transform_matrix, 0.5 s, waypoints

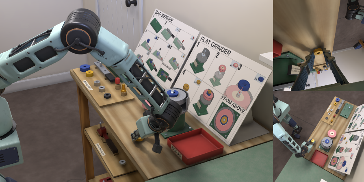R 512 -40 28, 0 71 -71, -100 -1 -1, 32. Base. Camera 47 -1066 798, 36 81 -46, 91 -41 -2
matrix: 0.012 -1.000 -0.003 0.512 -0.706 -0.010 0.708 -0.040 -0.708 -0.007 -0.706 0.028; gripper: 0.032
base: 0.000 0.000 0.000

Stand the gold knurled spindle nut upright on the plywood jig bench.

matrix: 0.012 -1.000 -0.002 0.512 -0.703 -0.010 0.711 -0.040 -0.711 -0.007 -0.703 0.022; gripper: 0.048
